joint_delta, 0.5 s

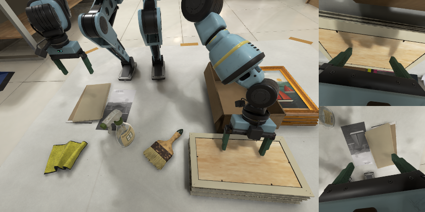R joints 27 16 -21 127 7 -102 26, 341 -201 263, 0 0 -100, 0 -100 0, 110. L joints 77 4 56 40 -3 -49 119, 615 450 113, 38 -5 -93, 14 99 0, 110. Torso joints 18. Camera 837 215 604, -65 -10 -76, -6 99 -8

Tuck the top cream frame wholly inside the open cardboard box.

L511517514434492576544500
